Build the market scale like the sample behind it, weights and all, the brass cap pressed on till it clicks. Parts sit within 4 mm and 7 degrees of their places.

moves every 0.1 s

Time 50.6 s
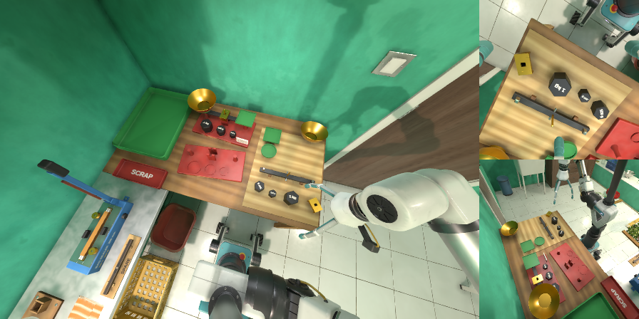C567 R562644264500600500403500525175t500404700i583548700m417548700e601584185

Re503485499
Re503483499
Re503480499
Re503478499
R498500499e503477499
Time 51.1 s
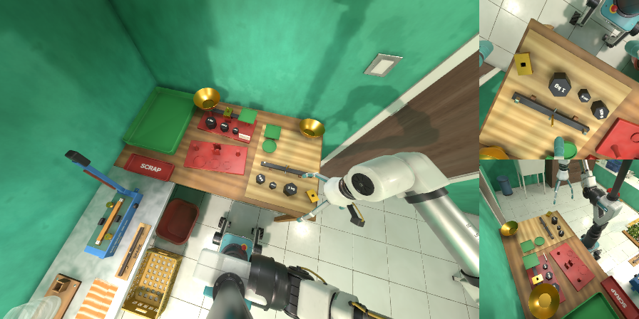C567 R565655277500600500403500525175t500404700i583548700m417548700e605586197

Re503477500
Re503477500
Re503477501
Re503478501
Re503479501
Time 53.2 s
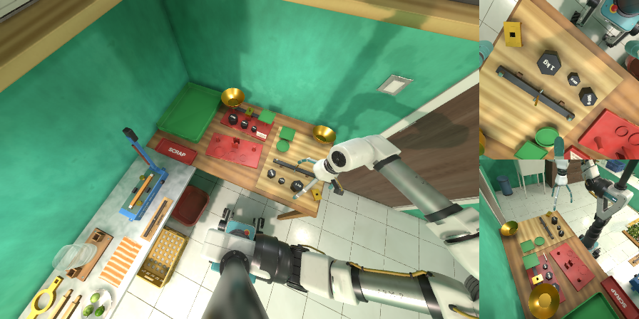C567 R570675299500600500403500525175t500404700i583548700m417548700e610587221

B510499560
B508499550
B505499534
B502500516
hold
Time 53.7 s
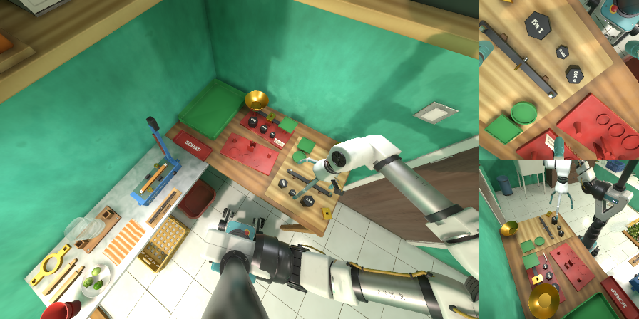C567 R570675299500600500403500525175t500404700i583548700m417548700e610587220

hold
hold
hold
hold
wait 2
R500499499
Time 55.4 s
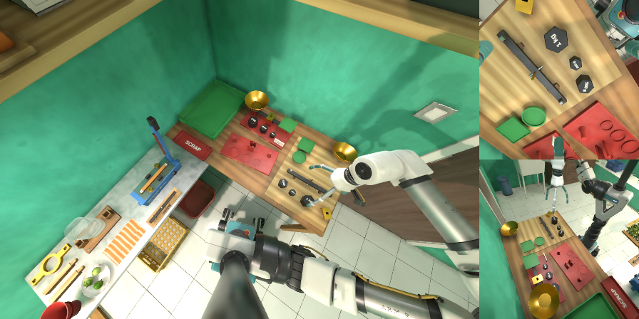C567 R584673291499600505402498518175t500404700i583548700m417548700e614594206

R522501480503493501500e511526467
R521503479503492502500e511530467
R519505479502490502500e512533469
R517508480502489503500e512535471
R515510480502487503500
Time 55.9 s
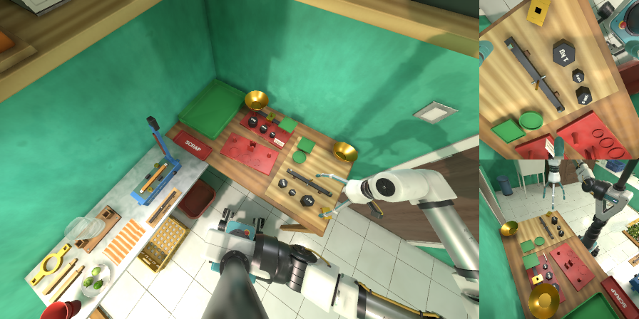C567 R592676283493599508400493504175t500404700i583548700m417548700e619606192

R512513482503486503500
R508515484503484503500e514544480
R505516487503482503500e514545485
R501517490503481503500e514545491
R498518493503479503500e514545496
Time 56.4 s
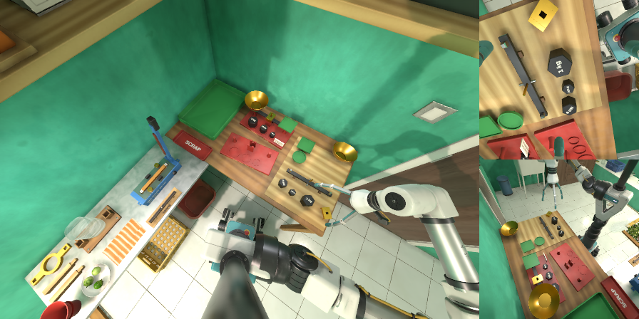C567 R595683278486598511403488479175t500404700i583548700m417548700e624623185

R495518495503478502500e514544501
R493518498503476501500e514542505
R491517501503475500500e513538510
R489516503503474500500e512535514
R488514505503473499500e511530516
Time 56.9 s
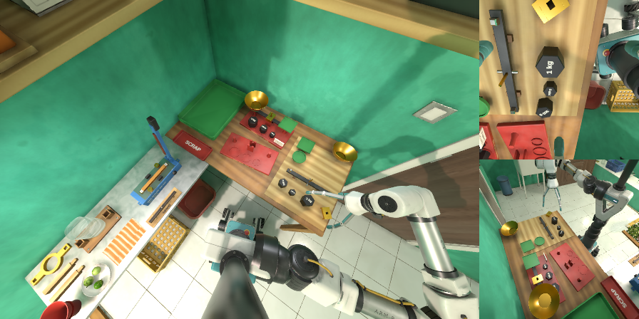C567 R592691278480598509417488446175t500404700i583548700m417548700e630641188

R488512506503473498500e510526519
R488510507502473497500e510520521
R488509508502474496500e510518523
R488507508502474496500e509514524
R489505508502475495500
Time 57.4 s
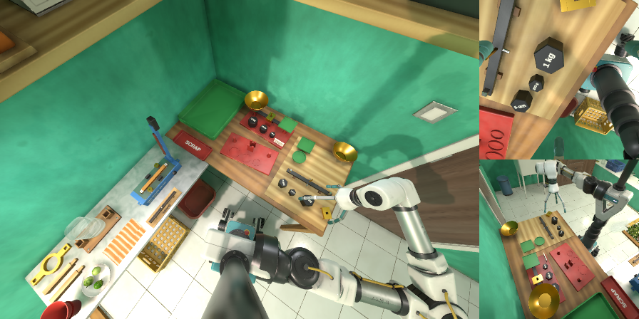C567 R588695281482598505443494418175t500404700i583548700m417548700e635651199

R490504507501476494500
R492503507501478494500
R493501507501479493500
R494500506501480493500e504499519
R495499505500482493500
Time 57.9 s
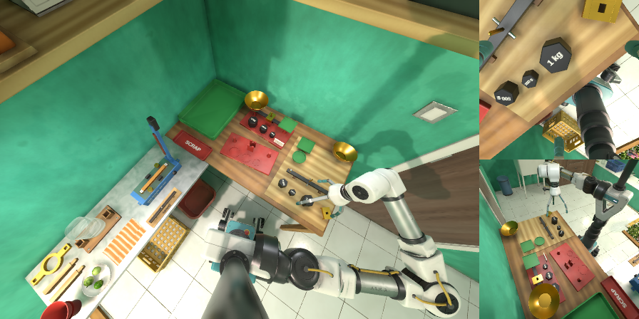C567 R586697284490599502472499404175t500404700i583548700m417548700e637653210

R496498505500484494500
R497498504500486494500
R498498503500488495500
R498498502500490495500
R498497502499492496500
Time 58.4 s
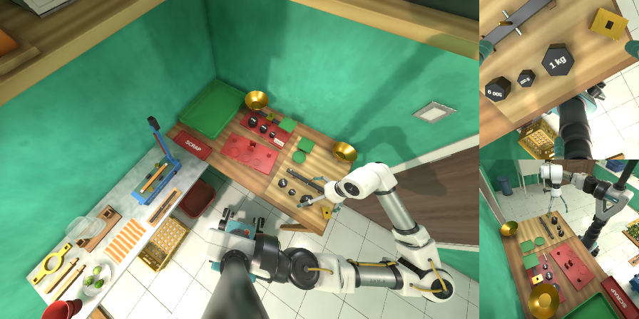C567 R586697285498600501490500400175t500404700i583548700m417548700e638653218

R498497501499494497500
R499498501
R499499500500498499500
hold
hold
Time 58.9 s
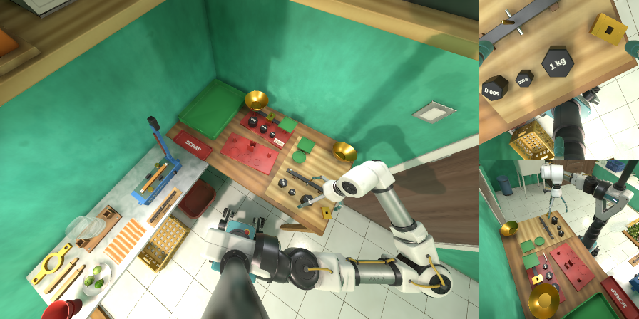C567 R586697286500600500495500400175t500404700i583548700m417548700e638653221

hold
hold
R498498499
R497497499
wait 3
R499502499500494500500t500501500i499500500m501500500
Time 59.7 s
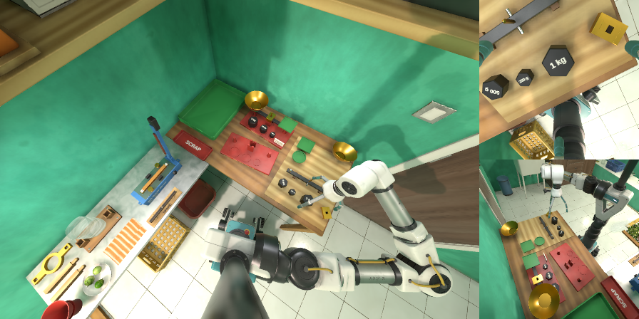C567 R586696286500600500495500400175t500404700i583548700m417548700e638653221

R499505500500487500500t500507500i494497500m506497500
R499509500500477500500t500512500i490494500m510494500
R499511500500468500500t500511500i490494500m510494500
R499514500500463500500t500511500i491494500m509494500
R499516500500460500500t500511500i491494500m509494500
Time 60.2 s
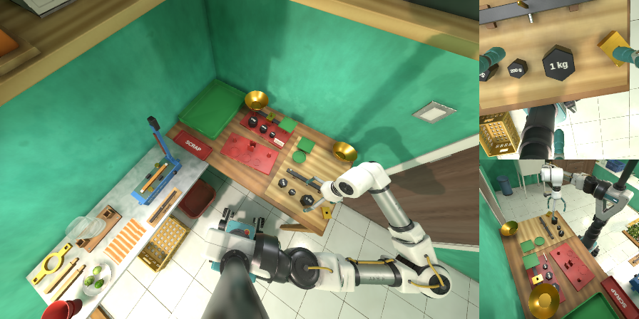C567 R586701286500600499534500406145t500421700i569539700m431539700e638654220

R500518500501460500500t500511500i491495500m509495500
R500520501501460500500t500511500i490495500m510495500
R500520500501461500500t500511500i490495500m510495500
R500520501500465499500t500511500i490495500m510495500
R499520501500474500500t500511500i490494500m510494500
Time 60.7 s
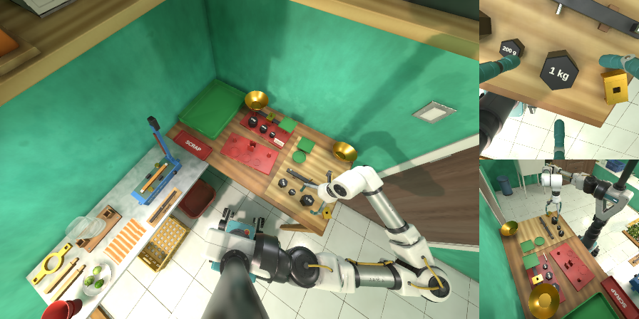C567 R587710287500600500578500438108t500440700i553531700m447531700e638656217

R499519500500484500500t500511500i490494500m510494500
R499514499t500511500i490494500m510494500
Rt500501500i499499500m501499500
Rt500511498i486492498m514492498
Rt500503500i498499500m502499500
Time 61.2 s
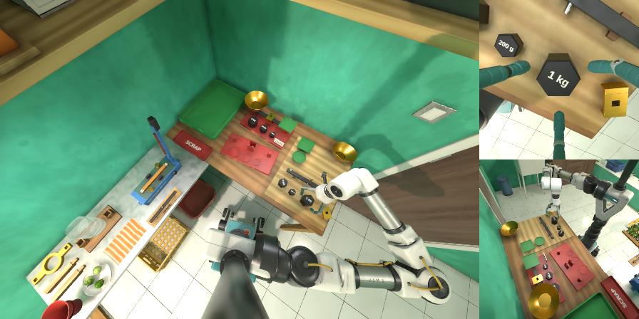C567 R587715287500600500584500446083t500452699i541524699m459524699e638656216

Rt500503500i496498500m504498500
Ri502501501m498501501
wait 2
R498507500500499499500t500505500i496497500m504497500
R498517501
R498525501t500505500i495497500m505497500
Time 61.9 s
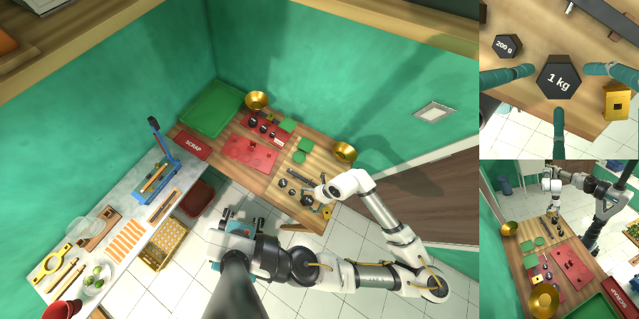C567 R587718287501600500584499446068t500459699i535520700m465520700e638657216

R499526500t500505500i495498500m505498500
R499518499t500505500i495498500m505498500
Rt500505500i495497500m505497500
Rt500505500i495497500m505497500
Rt500505500i495497500m505497500
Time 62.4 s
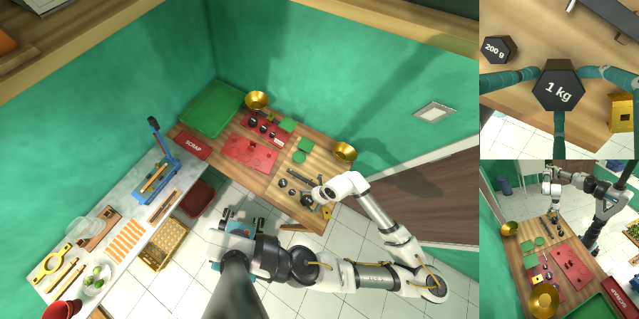C567 R587724287501600500584499446053t500467700i528516700m471517700e638658215

Rt500501500i499499500m500500499
Rt500514497i482489495m518489495
Rt500528491i464479486m536479486
Rt500539486i452472477m549472477
hold
Rt500537487i453473477
hold
Ri452473477
R498492500
R497480501
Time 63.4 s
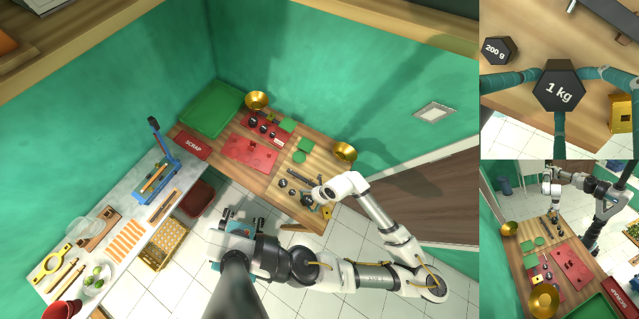C567 R587724287501600500584499446048t500470698i526516700m473517699e638658215

R489465506
R477452515e502498536
R463448525
R452454534500499500500
R444465539
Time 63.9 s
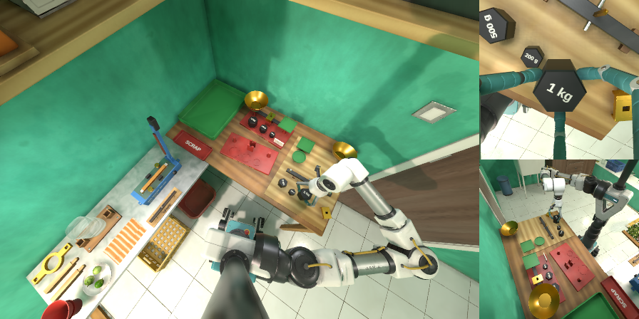C567 R576709294500600500585500447048t500470698i526516700m473517699e637658234

R440475542500498500500e482493586
R439482543e476480579
R439487543500498500500e472476572
R439491543500498500500e467480568
R439494543500498500500e463479563
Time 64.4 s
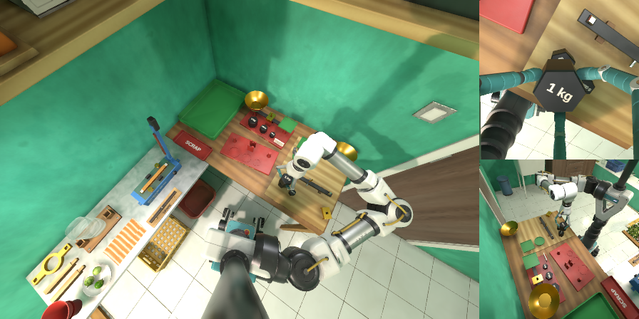C567 R552702311500600499586499449048t500470698i526516700m473517699e625652270

R439497543501498500500e458479559
R439498543501498500500e455483555
R438500542501497500500e453492552
R439502543e450498549
R439504543501497500500e448500545
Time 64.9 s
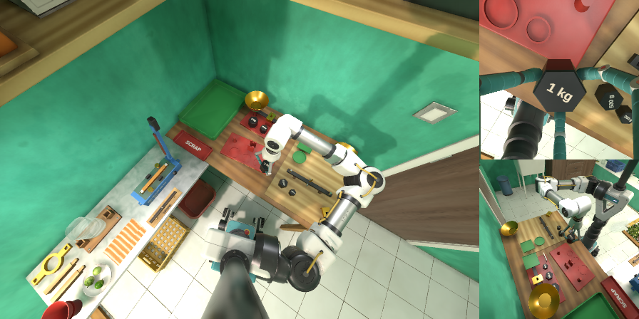C567 R527703329501600499588499452048t500470698i526516700m473517699e605646294

R439505543e446501541
R439506542501497500500e444502537
R440509542e443503533
R440511542501498500500e442505529
R441514542e439507526
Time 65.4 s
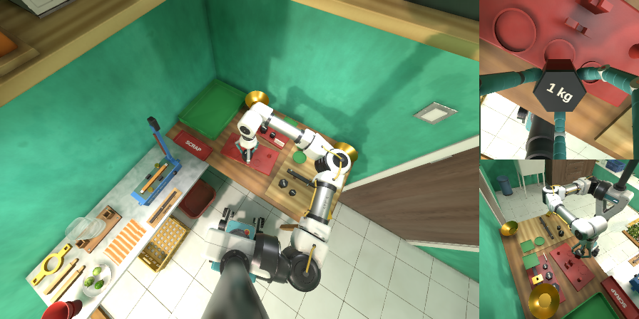C567 R502708347501600499589498455048t500470698i526516700m473517699e580647310

R446516538501499501500e445508520
R456518530501499501500e453509515
R470516520e469508509
R484509510t500535488i452472476m548471477
hold
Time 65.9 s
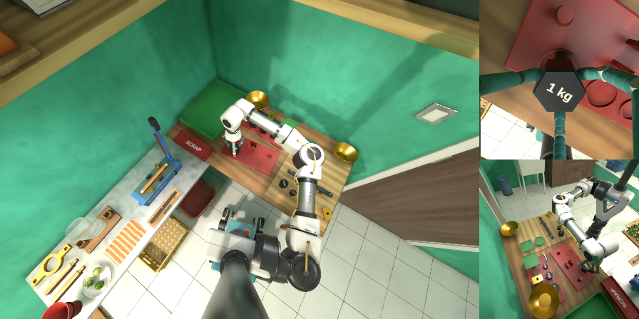C567 R485716358501600499590499456048t500470698i526516699m473517699e563650315

R499496500501500500500
hold
hold
R501499498500499499500
R502503498
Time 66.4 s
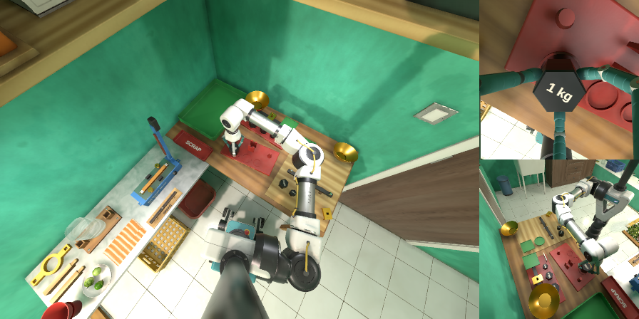C567 R485717359501600500590499456048t500470698i526516699m473517699e562650315

R501506498499498499500
R500507499500499499500
R499506499
R499504499
R499501498
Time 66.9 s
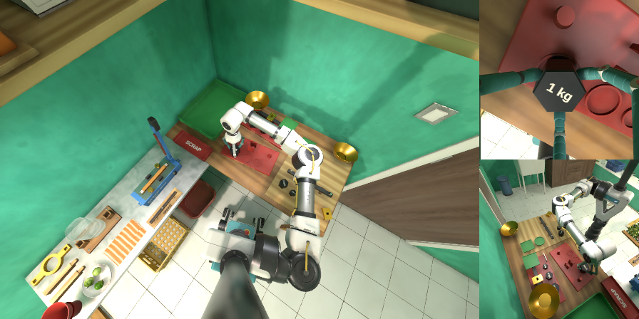C567 R486721359502600499590498457048t500470698i526516699m473517699e562652316

hold
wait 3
R498499499t500527492i462479484m537478485
R498496499t500509498i486493497m513492497
R499483499t500499500i501500500m499500500
R500468498t500499500i501500500m499500500
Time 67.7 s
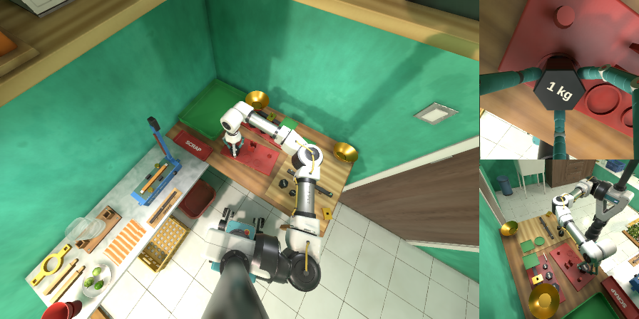C567 R486720359502600499590498457051t500469698i527517700m472517700e562652316

R504450495500499500500t500499500i501500500m499501500
R512444489500497500500t500498500i501501500m499501500
R526452480500491500500t500493501i506503500m495503500
R541465470500483500500m495502500
R553482461499475500500
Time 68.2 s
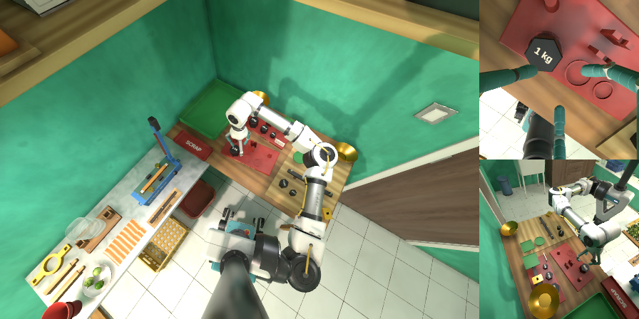C567 R496700352501600500595499469064t500462699i533520700m467520700e571642313

R560495456499470500500
R563505454499467500500t500499500
R563511453499465500500
R563515453499465500500
R562517453499465500500
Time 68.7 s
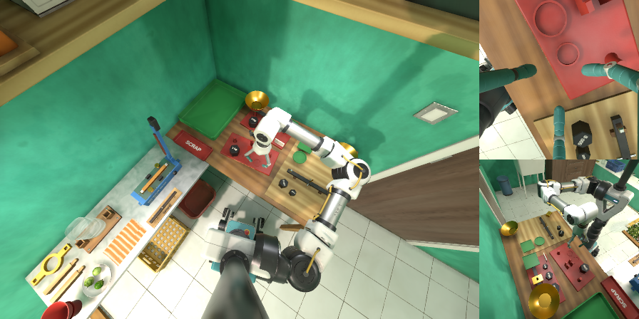C567 R522704334501600501599499517065t500461699i534520700m466520700e599646300

R562519453499465500500
R562519454499465500500
R561521454499467500500e552515435
R559521456499470499500
R550521462499478499500
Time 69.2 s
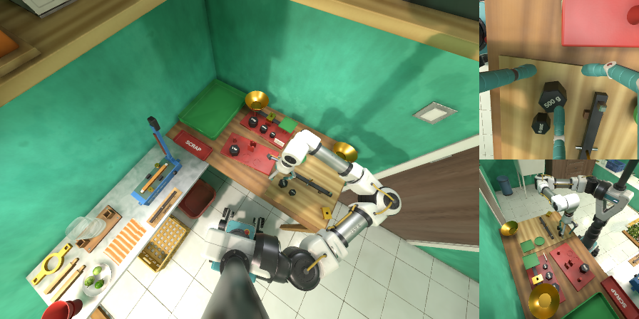C567 R548713316500600501580500561065t500461699i534520700m466520700e623654276

R538520470499486499500
R522514482
hold
hold
hold
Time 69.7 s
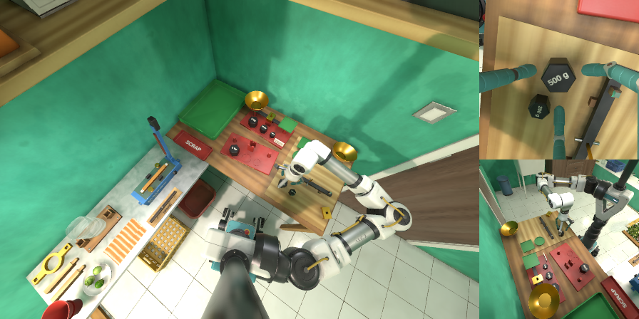C567 R556718311500600500574500567065t500461699i534520700m466520700e629657263

R498499500500500500500
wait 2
R499507499t500505500i495497500m504497500
R498516499
R498524499t500505500i495497500m504497500
R498525499t500505500i495497500m505498500
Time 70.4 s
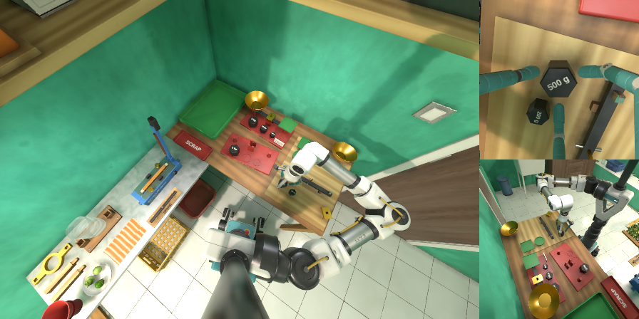C567 R556722311500600500574500567055t500466699i529517700m470517700e629659263

R499517499t500505500i495497500m505498500
R499508499t500505500i495497500m505497500
Rt500505500i495497500m505497500
Rt500505500i495497500m505497500
Rt500501500i498499499m501499500
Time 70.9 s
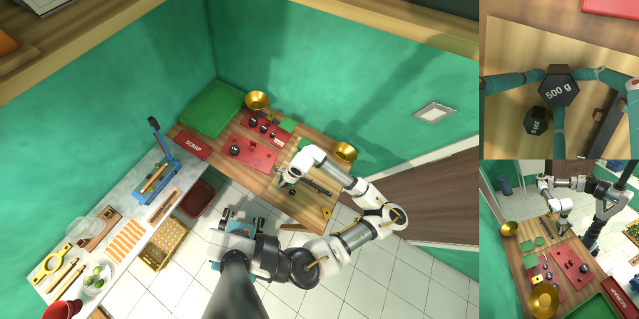C567 R556727311500600500574500567040t500473699i522513700m477513700e630661262

Rt500508498i488493496m511493497
Rt500517495i478487492m521487492
Rt500523492i471483488m529483488
Rt500522493m528484489
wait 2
R498487501
R496477502
R492471505500503500500
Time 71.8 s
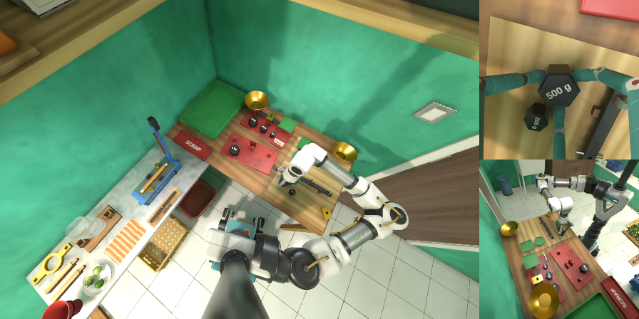C567 R556723311500600500574500567038t500475699i521513699m478513699e629660263

R487471508500507500500
R481476513500514500500e490489521
R476480518500521500500e488491526
R472485520500529500500e484493530
R470488522500535500500e482495531
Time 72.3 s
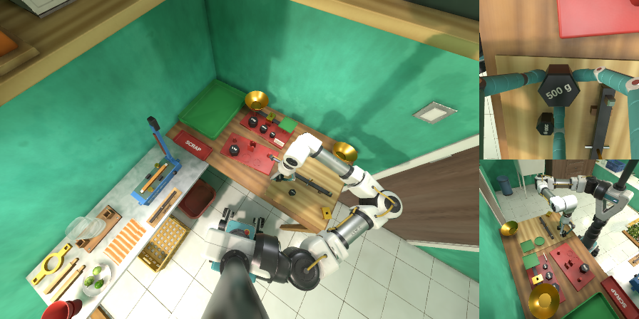C567 R547715317500600500589500545038t500475699i521513699m478513699e624656273

R469490523500539500500e480495531
R469491523501540500500e478494530
R468492523501541500500e477494529
R468493523501541500500e475495529
R468493523500541500500e476494527
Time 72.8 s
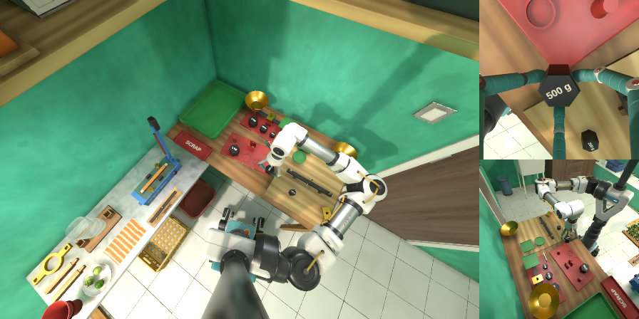C567 R534713327500600500599500488038t500475699i521513699m478513699e614653287

R469494523500541500500
R469494523500541500500
R469495523501541500500
R468496523501541500500
R468497523501541500500
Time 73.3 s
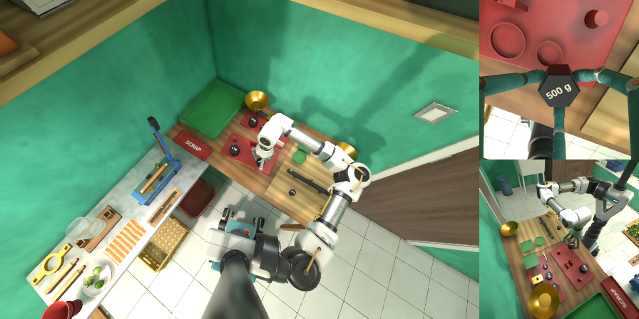C567 R522711337500600500575500434038t500475699i521513699m478513699e602651298

R468497523500541500500
R469498523500541500500
R469500523501540500500
R471503522501537500500
R474506519501531500500
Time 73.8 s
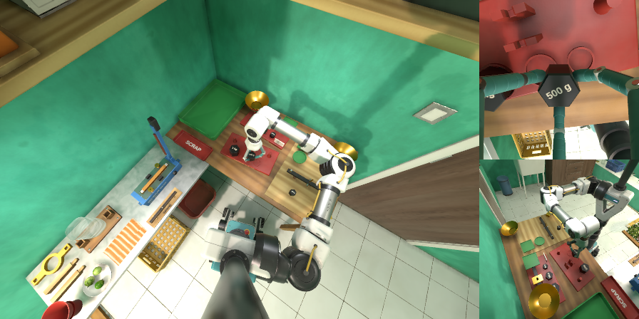C567 R509712347500600500527500404038t500474699i521513699m478513699e589651306

R479509515500525500500
R485514510500517500500
R490516506
R494513502501504500500
hold
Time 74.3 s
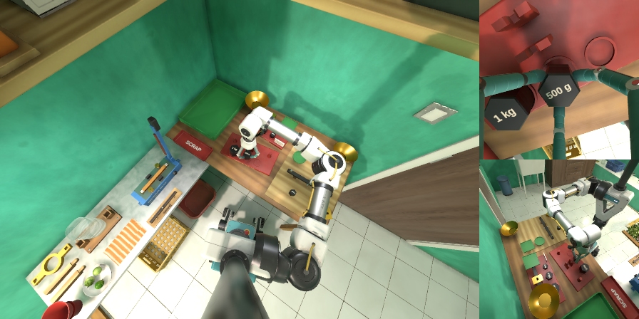C567 R505719350500600500508500400038t500475699i521513699m478513699e583653309

hold
hold
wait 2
R499501499499500500500
R499504499
R499507499
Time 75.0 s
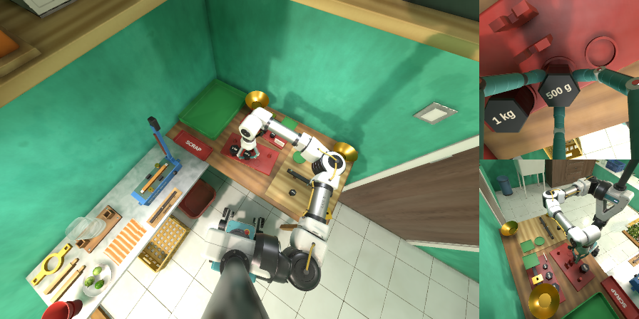C567 R505720350500600500508500400038t500475699i521513699m478513699e583654309

R499508499
R499508499
R499506499
R499503499
Rt500520494i472483489m529484489
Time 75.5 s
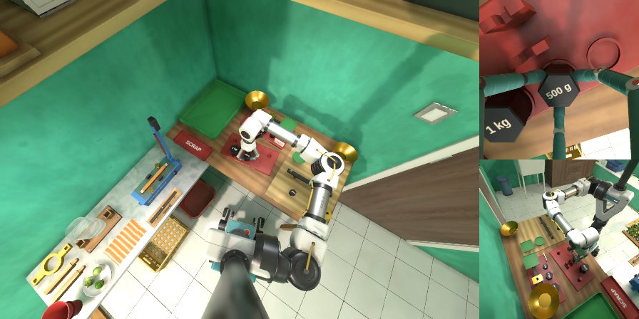C567 R505724350500600499508499400038t500474699i521513699m478513699e583656309

hold
hold
R499499499t500510497i486491495m515492495
R499496499t500501500i499500500m500500501
R499485499t500499500i501501500m499500500
R500471498t500499500i501501500m499501500
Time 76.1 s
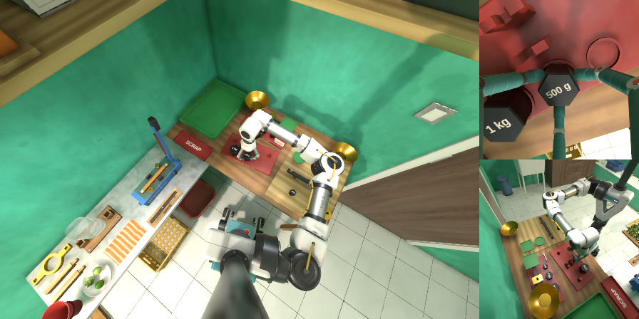C567 R505723350500600499508499400042t500472699i523514700m476514700e583656309

R506456492t500499500i501501500m499501500
R515449484t500498500i502501500m498501500
R530453474t500495500i506503500m495503500
R541462464499501500500
R550476456499502500500
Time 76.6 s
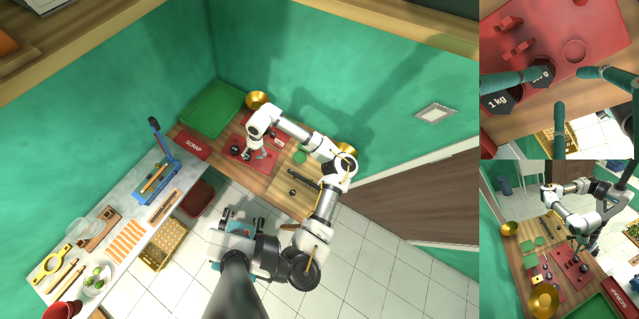C567 R514705343500600500507500400053t500468699i528517700m472517700e592647304

R554486452499503499500t500499501
R556496451499504499500
R556502451500504499500
R555509451500504500500e553508442
R554513451500504500500
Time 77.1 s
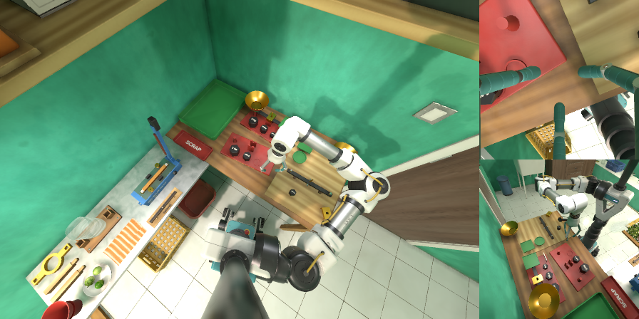C567 R537703324500600500502500400055t500467700i529517700m471517700e615649285

R554516451499504500500
R553520452499504499500
R552524454499504499500
R549527456
R541529463500502499500
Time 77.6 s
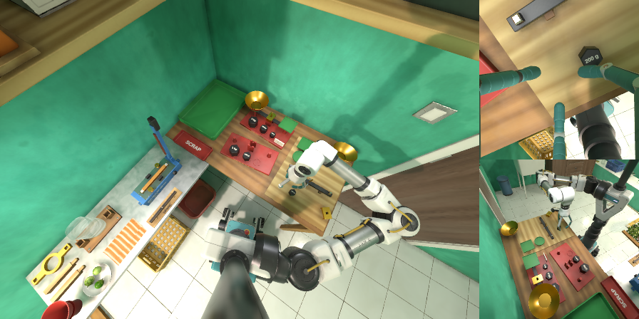C567 R560712305500600500497500400055t500467700i529517700m471517700e632654256

R531528471
R517520483
R507510492
R501503498
hold
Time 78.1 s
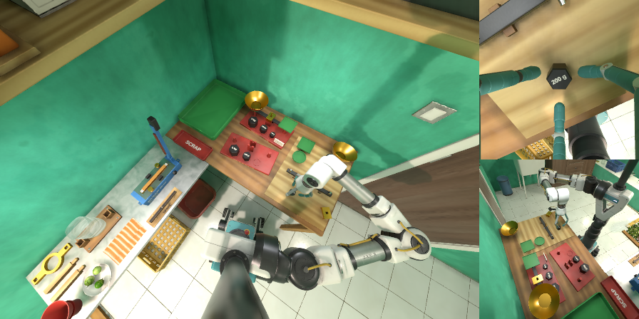C567 R568720298500600500496500400055t500467700i529517700m471517700e636657243

hold
hold
R499505500500501500500t500506500i495497500m505497500
R499512500
R499519499t500506500i495497500m505497500
R499520499t500506500i495497500m505497500
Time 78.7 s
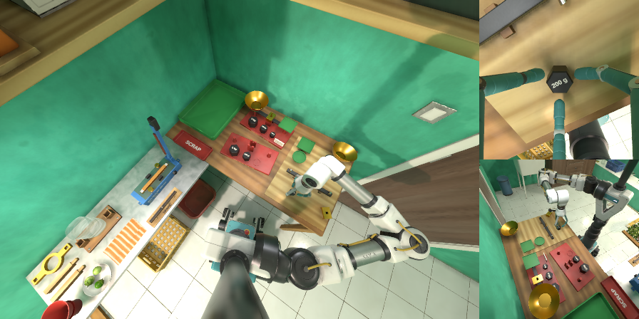C567 R568724298500600500495500400043t500473700i524514700m476514700e636658242

R499514499499500500500t500506500i495497500m505497500
Rt500506500i495497500m505497500
Rt500506500i495497500m505497500
Rt500501500i495497500m505497500
Rt500504498i496497498m504497498
Rt500509497i489494496m511493496
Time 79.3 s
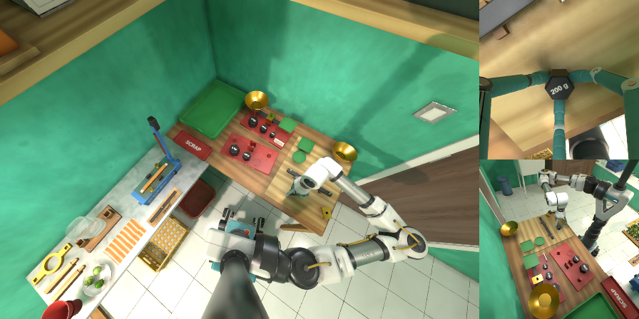C567 R568728298500600499495499400029t500480700i519510700m482511700e636659242

Rt500515495i483491493m517490493
Rt500515495i482490493m518489493
hold
Ri483490494
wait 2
R497488501e502493497
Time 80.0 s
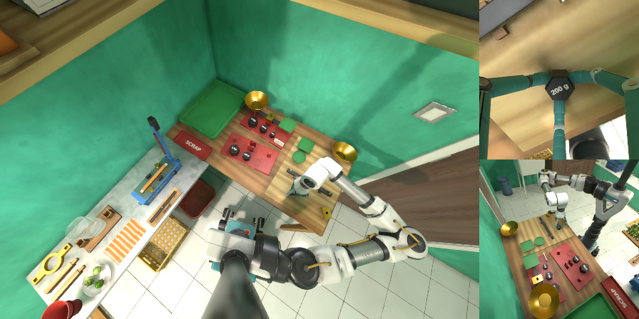C567 R568728298500600499495499400027t500481699i518511699m482511699e636660242

R493477505
R482468516
R469467528500499500500
R457473539500498500500
R450480546500496500500
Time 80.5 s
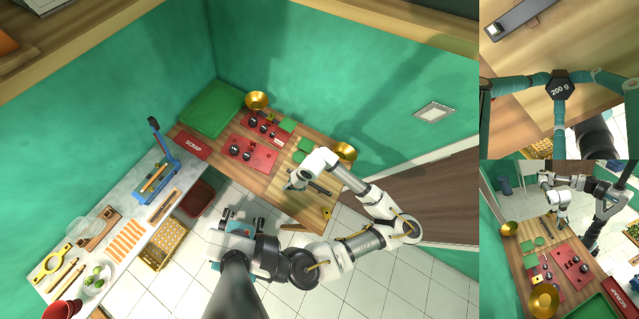C567 R560718306500600499496499400027t500481699i518511699m482511699e632656257

R446488548500495500500e466495571
R446494549500495500500e463496566
R446498550500495499500e459497562
R446501550500495499500e457499557
R446504549500496500500
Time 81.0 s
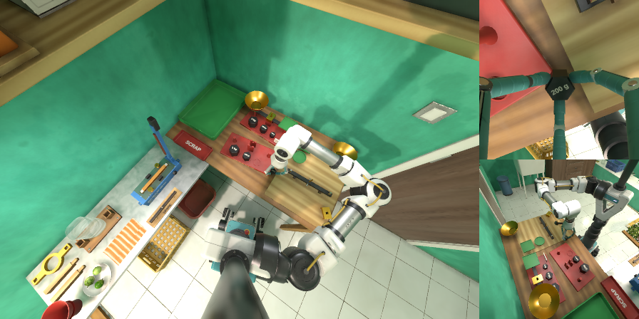C567 R538715326501600498503498400027t500481699i518511699m482511699e614654286

R447507548501496500500
R454510542501497500500
R463511533
R477508520
hold
